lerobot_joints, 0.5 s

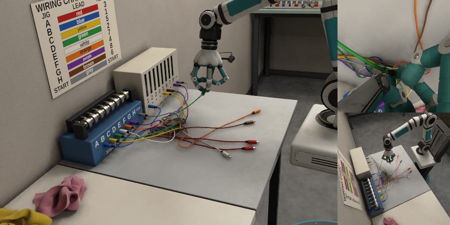R joints -1 5 109 17 65 -94, 518 79 131, 0 27 -96, 4 96 27, 19, tips 0 28 100, 26 -8 108, 11 4 140, -11 6 141, -26 -9 108. Torso joints 544. Camera -70 1227 666, 50 -75 -43, -85 -52 -8
{"j1.pos": -1.4, "j2.pos": 5.5, "j3.pos": 109.4, "j4.pos": 17.1, "j5.pos": 65.4, "j6.pos": -93.6, "grip.pos": 12, "thumb_x.pos": 0.0, "thumb_y.pos": 27.9, "thumb_z.pos": 99.9, "index_x.pos": 25.6, "index_y.pos": -8.0, "index_z.pos": 108.2, "middle_x.pos": 10.8, "middle_y.pos": 4.2, "middle_z.pos": 140.3, "ring_x.pos": -11.4, "ring_y.pos": 6.1, "ring_z.pos": 140.6, "little_x.pos": -26.2, "little_y.pos": -8.7, "little_z.pos": 108.3, "t1.pos": 543.7}

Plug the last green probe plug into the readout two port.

{"j1.pos": -2.6, "j2.pos": 8.5, "j3.pos": 106.6, "j4.pos": 16.8, "j5.pos": 55.2, "j6.pos": -61.0, "grip.pos": 3, "thumb_x.pos": 0.0, "thumb_y.pos": 27.9, "thumb_z.pos": 99.9, "index_x.pos": 25.7, "index_y.pos": -7.9, "index_z.pos": 108.3, "middle_x.pos": -7.1, "middle_y.pos": 2.2, "middle_z.pos": 131.5, "ring_x.pos": 6.6, "ring_y.pos": 2.5, "ring_z.pos": 131.2, "little_x.pos": -26.0, "little_y.pos": -8.6, "little_z.pos": 108.8, "t1.pos": 543.7}
